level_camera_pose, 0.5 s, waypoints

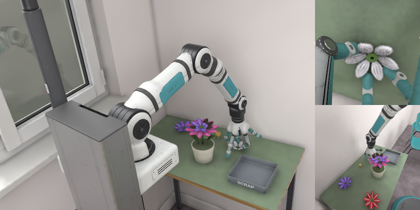R 290 996 1328, 5 100 5, -52 -2 85, 47, tips 0 -33 146, 105 -34 136, 19 28 146, -17 23 146, -109 -35 133. Base. Camera 1017, -6 48 88, 99 12 0
R572749582505600505448498585047t500500500i500500500m500500500r500500500l500500500 B500500500

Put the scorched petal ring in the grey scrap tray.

R572749582505600505448499585064t500492500i505498496m505505500r494508500l497499497
